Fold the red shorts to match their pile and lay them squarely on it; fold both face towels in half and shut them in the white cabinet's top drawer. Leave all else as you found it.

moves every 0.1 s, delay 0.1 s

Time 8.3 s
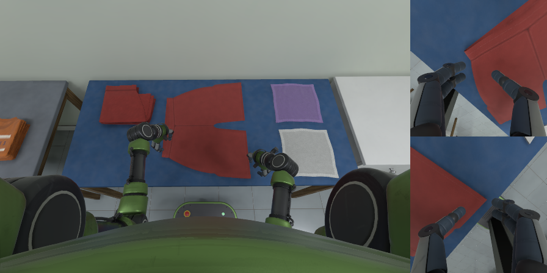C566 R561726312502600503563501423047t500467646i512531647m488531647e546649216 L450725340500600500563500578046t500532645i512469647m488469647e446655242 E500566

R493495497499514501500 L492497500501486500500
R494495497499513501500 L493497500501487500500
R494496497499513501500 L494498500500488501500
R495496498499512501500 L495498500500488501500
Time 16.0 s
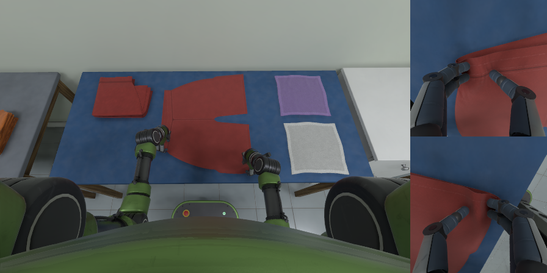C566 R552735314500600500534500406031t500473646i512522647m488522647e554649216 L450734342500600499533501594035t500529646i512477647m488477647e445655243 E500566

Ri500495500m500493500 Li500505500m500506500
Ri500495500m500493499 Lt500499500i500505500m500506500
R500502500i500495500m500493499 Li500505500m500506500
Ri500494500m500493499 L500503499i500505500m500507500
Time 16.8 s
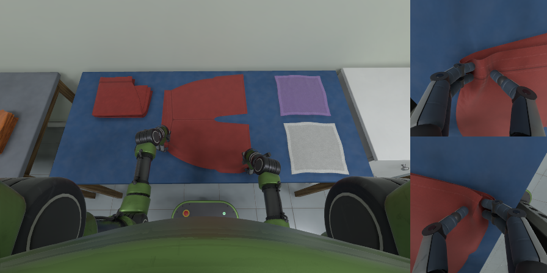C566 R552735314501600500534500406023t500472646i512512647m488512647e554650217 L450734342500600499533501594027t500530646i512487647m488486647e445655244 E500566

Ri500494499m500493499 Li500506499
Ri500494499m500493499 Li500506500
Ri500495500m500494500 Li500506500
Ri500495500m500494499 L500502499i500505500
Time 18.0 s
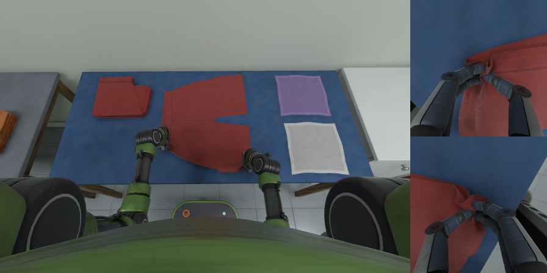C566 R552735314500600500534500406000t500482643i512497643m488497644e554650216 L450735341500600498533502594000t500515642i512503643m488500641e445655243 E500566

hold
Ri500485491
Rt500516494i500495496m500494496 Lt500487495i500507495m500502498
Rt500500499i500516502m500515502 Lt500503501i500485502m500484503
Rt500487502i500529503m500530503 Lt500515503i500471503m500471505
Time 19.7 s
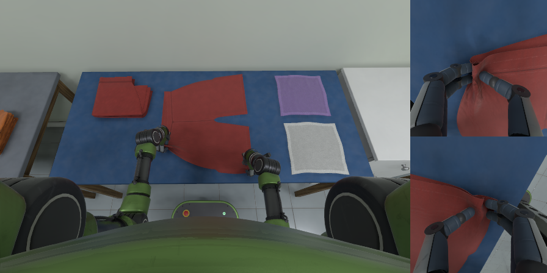C566 R552735313501600499534499406011t500489639i512516643m488517642e554649216 L450735342500600498534502594005t500507637i512485642m488486642e445655243 E500566

Rt500494506i500502503m500502503 L500501499t500506505i500497503m500497503
Rt500493505i500503503m500503503 L500502499t500506505i500497503m500497503
Rt500495503i500503502 Lt500505503m500497502
Rt500497502i500502502m500502502 L500502499t500504502i500498501
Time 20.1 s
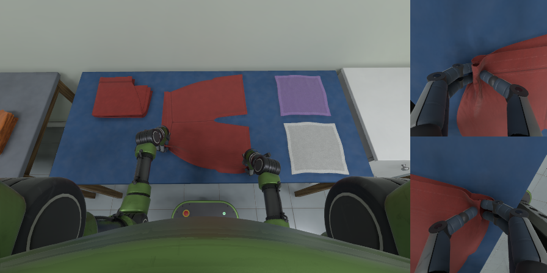C566 R552735314501600499534499406009t500487642i512513644m488515644e554649216 L450735342500600498533502594010t500511642i512485645m488484645e445655243 E500566

Rt500497502i500503502 Lt500504503i500499501
Rm500502501 Lt500505503i500499501
Li500498501m500499501
Rt500499501 Li500499501
Rt500499501m500501501 L500502500
Rm500501501 L500501500
hold
hold
Ri500501501
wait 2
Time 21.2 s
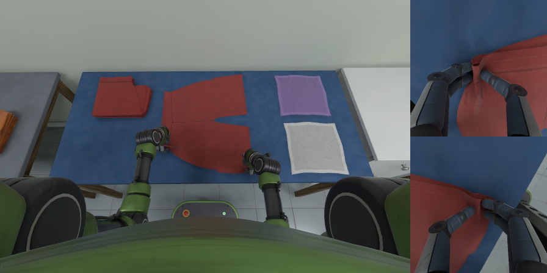C566 R552735314501600499534499406014t500484645i512514646m488516646e554650216 L450735342500600498534501594013t500512643i512482647m488482646e445655243 E500566

hold
hold
hold
hold
hold
L500501499
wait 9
L500501500
hold
hold
R500497500 L500498500
R500493499 L500494500
R500489499 L500490499501500500500
R500487498 L500486499
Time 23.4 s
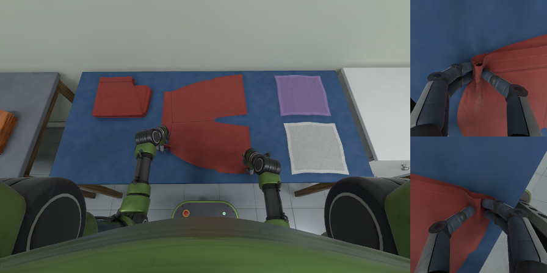C566 R552734314501600499534499406015t500484645i512515646m488517646e554649216 L450734342500600498534502594016t500515645i512482647m488482646e445655243 E500566

R501487497501500501500t500496500i500505500m500503500 L499486497
R502488496501501501500t500487500i500513500m500511500 L499488496501500500500
R503490493501502500500t500484500i500516500m500514500 L498491492501499500500t500506500i500498500m500498500
R503493489500504500500m500512500 L497493490501497500500t500514500i500489500m500489500
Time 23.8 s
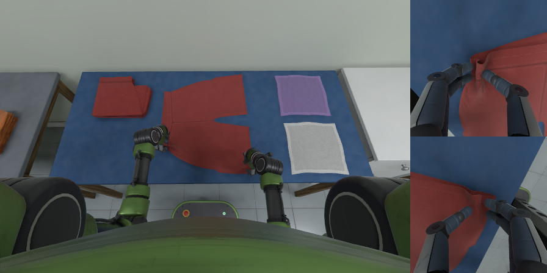C566 R553729313500600500534500406034t500474645i512525647m488525646e553648213 L449730341500600500533500594018t500517645i512482647m488482646e445654240 E500566

R504496486500504500500 L496495488500496500500t500516500i500486500m500486500
R504498486500504500500 L496497488500496500500
R503499490 L498498491
R502499494 L499499495
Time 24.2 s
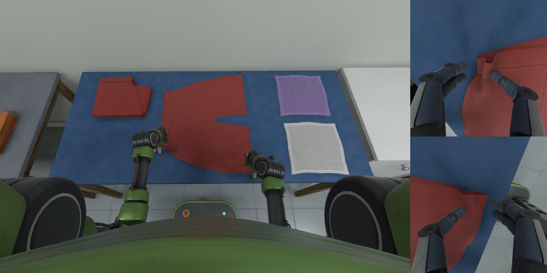C566 R554728309500600500530500404047t500467645i512532647m488531646e553647210 L448728337500600500530500596046t500532645i512469647m488469647e446654236 E500566

hold
hold
hold
R500500499500501500500t500504500i500496500m500496500 L500500499t500496500i500504500m500504500
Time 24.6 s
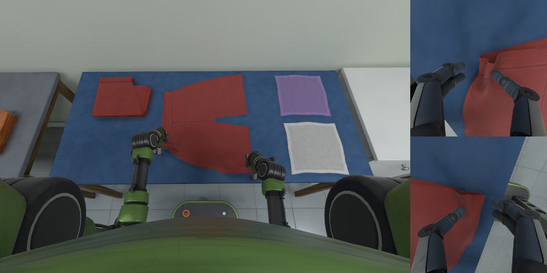C566 R554728308500600500529500404048t500467645i512532647m488532646e552647209 L448728337500600500529500596048t500533645i512468647m488468647e446654236 E500566

R499500499500502500500t500505500i500495500m500495500 L499500498500499500500t500488500i500512500m500512500
R499500499500503500500i500495500 L499500497500498500500i500512500
R498500499500504500500t500505500i500495500m500495500 L498500497500497500500t500497499i500503499m500503499
R498501498500505500500t500505500i500495500m500495500 L498500497500496500500t500488496i500510497m500510497
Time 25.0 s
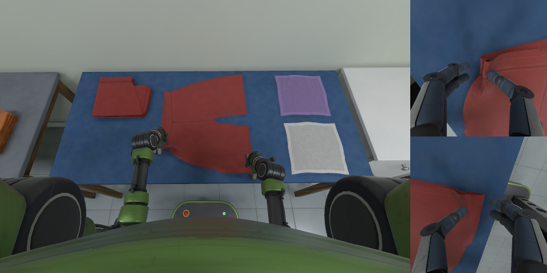C566 R554728308500600500527500404038t500472645i512527647m488527646e553647209 L448729336500600500528500596028t500523645i512478647m488478646e446654235 E500566

R498502498500505500500t500502500i500499500m500499500 L498500498500496500500t500497499i500503499m500502499
R499502499500505500500t500507498i500494499m500495499 L499500498500496500500t500487496i500511497m500511497
R500503499500505500500t500502500i500498500m500498500 L499501499500497500500t500482492i500516495m500515495
R500504499t500508498i500494499m500494499 L500503499t500501501i500500501m500499501
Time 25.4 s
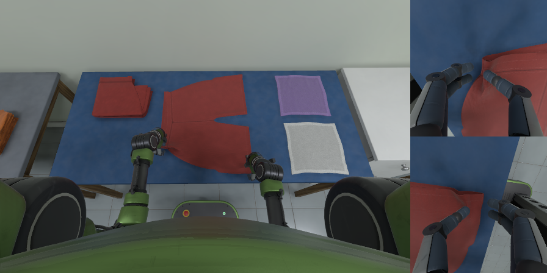C566 R553729308500600500522500402029t500477645i512523646m488523646e554646208 L447729336500600500524500597014t500515642i512484644m488484644e446654235 E500566

R500506499t500498501i500501500m500501500 L500505499t500509505i500494503m500494503
R500507500t500498501m500501501 L500507499t500516507
R500508499i500502501m500502501 L500508499t500509504i500494502
R500508499 L500509500t500502501
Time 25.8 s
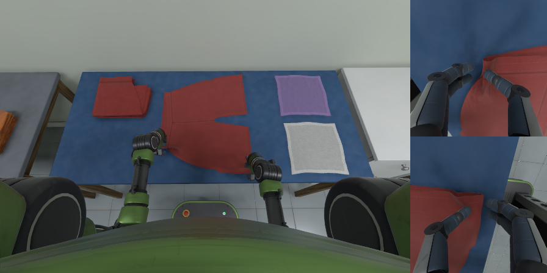C566 R554731308500600500519500402029t500477645i512522646m488523647e555647209 L447731336500600500523500597023t500521646i512482646m488481646e446654235 E500566

R500507499 L500508500
hold
Lt500499499
L500501499
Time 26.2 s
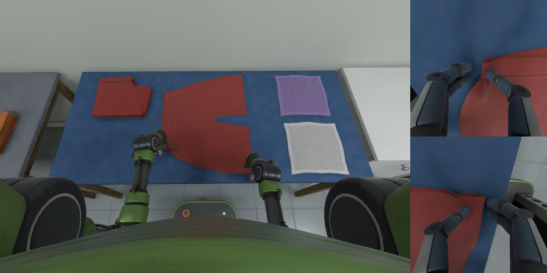C566 R554733308500600500519500402029t500477645i512523647m488523647e555647209 L447733336500600500523500597022t500520645i512481647m488481646e446654236 E500566

R500500500
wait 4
R500500499
R500501499 L500501499
R500502499
hold
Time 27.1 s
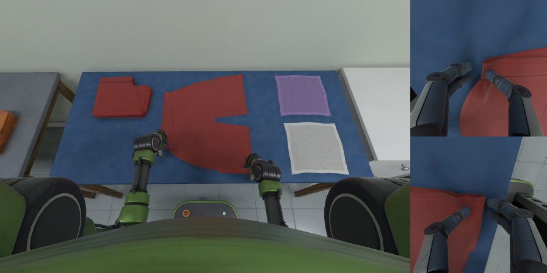C566 R554733308500600500519500402029t500477645i512523647m488523647e555647210 L447733336500600500523500597022t500520645i512481647m488481646e446654236 E500566

R500502500
Lt500500501
R500502499
R500502499 L500501500
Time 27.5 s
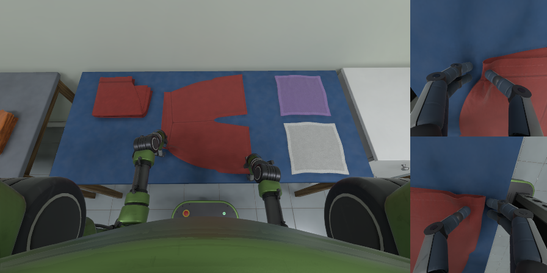C566 R554734308500600500519500402029t500477645i512523647m488523647e555647210 L447733336500600500523500597022t500520645i512481647m488481646e446654236 E500566

hold
hold
hold
Lt500504500i500496500m500496501
L500500501t500505500
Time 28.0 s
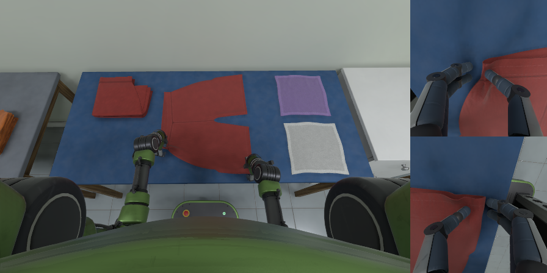C566 R554735308500600500519500402029t500476645i512523647m488523647e555647210 L447734336500600500523500597023t500520646i512481647m488480646e446654236 E500566

L500501502t500505499i500497500m500497500
L501500504t500504500
L501500505t500503500
L501500505t500502500
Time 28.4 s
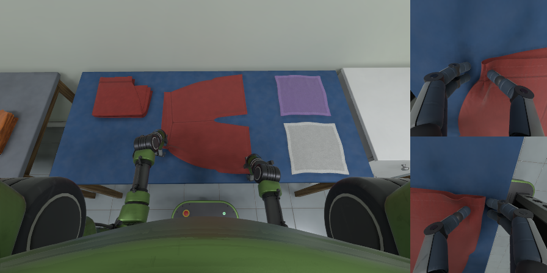C566 R554735308500600500519500402029t500476645i512523647m488523647e555647210 L447734337500600500523500597030t500525645i512478647m488478646e446654237 E500566

L501500505t500501500
L501501505t500498500
L501501505
L501501505
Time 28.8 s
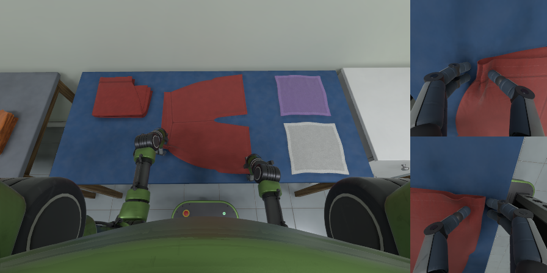C566 R554734308500600500519500402029t500476645i512523647m488523647e555647210 L448734339500600500523500597030t500524645i512478647m488478646e445654239 E500566

L501500504
L501500503
hold
hold
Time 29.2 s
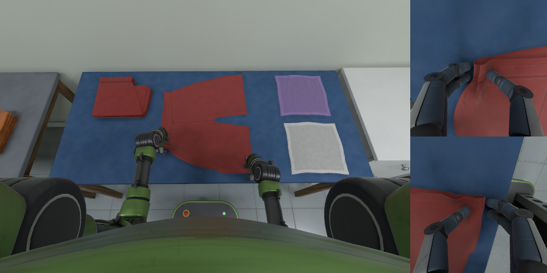C566 R554735308500600500519500402029t500476645i512523647m488523647e555647210 L448734340500600500523500597029t500523645i512478647m488478646e445654240 E500566

hold
Rt500504500i500495500m500495500 Lt500496500i500504500m500504500
Rt500505500i500494500 Li500505500m500505500
Rt500505500m500494500 Lt500496500i500505500
Rt500505500i500494500m500494500 Lt500495500i500505500m500505500
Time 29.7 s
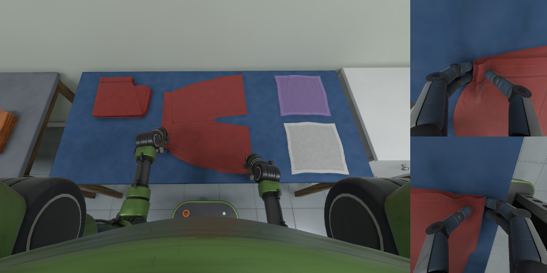C566 R554735308500600500519500402021t500480645i512518647m488518647e555647210 L448734340500600500523500597021t500520645i512482647m488481646e445654240 E500566

Rt500505500i500494500m500494500 L500501499i500505500m500505500
Rt500505500i500494500m500494500 Lt500495500i500505500m500505500
R500501499t500505500i500494500m500494500 Lt500495500i500505500m500505500
Rt500505500i500494500m500494500 L500501499t500495500i500506500m500505500
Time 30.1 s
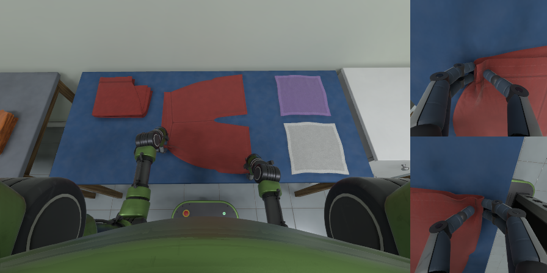C566 R554735308500600500519500402010t500485646i512512647m488512647e555647210 L448734340500600500523500597013t500516646i512486647m488486647e445654240 E500566

Rt500506500i500494500m500494500 Lt500494500i500506500m500505500
Ri500493499m500494499 L500502499t500494500i500506500m500505500
R500502499t500506499i500493499m500494499 Lt500499499i500507499m500506499
Rt500504499i500493499m500493499 Li500507499m500506500
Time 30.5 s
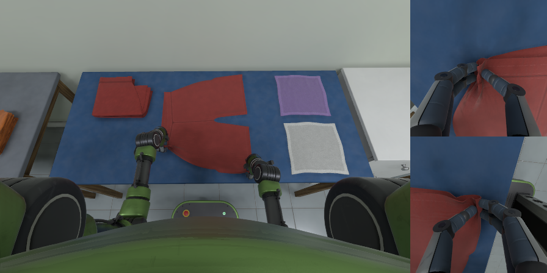C566 R553735308500600500519500402001t500489646i512507647m488507647e555647210 L448734341500600500523500597006t500513647i512492647m488490647e445654241 E500566

Rt500501499i500493499 L500502498t500500499i500507499m500506499
R500501499t500502499i500497499m500498499 Lm500506500
Rt500514494i500489495m500490495 L500501499t500499500i500506500m500506500
Rt500524488i500482490m500482491 Li500505499m500506499
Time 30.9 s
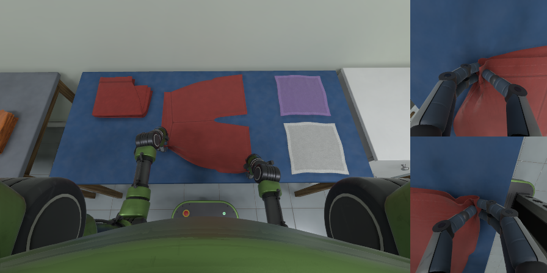C566 R554735308500600500519500402000t500489646i512505648m488506647e555647210 L448734340500600500523500597004t500515646i512496648m488494648e445654241 E500566

Rt500530482i500476486m500476487 L500502500t500493497i500506497m500506497
R500501500 Lt500481492i500515492m500514493
R500501500m500479488 Lt500472485i500522487m500521488
R500501500i500478487m500480488 Lt500470483i500524485m500523486
Rt500526484 L500501499i500524486
R500502500
Lm500522488
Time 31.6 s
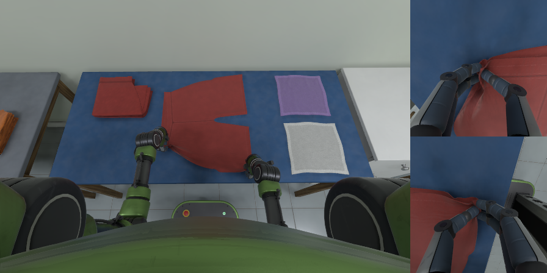C566 R553735308500600500520500402000t500492644i512503647m488503646e555647210 L448734340500600500523500597000t500512644i512498647m488497646e445654240 E500566

R500501500 Lt500473485
L500502500
R500501501
R500502502 L500502501
R500502503 L500502502
R499501503 L500502503
R499501504 L501502504
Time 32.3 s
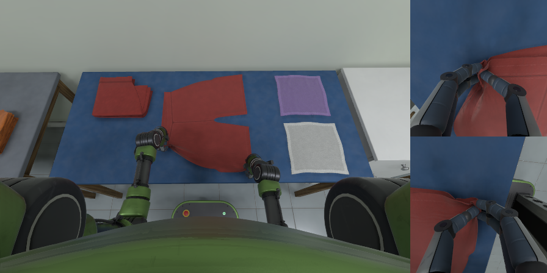C566 R553735309500600500520500402000t500493644i512503646m488502646e555647211 L448734341500600500523500597000t500511644i512498647m488496646e445655241 E500566

hold
R500501503 L501502503
hold
L500501501
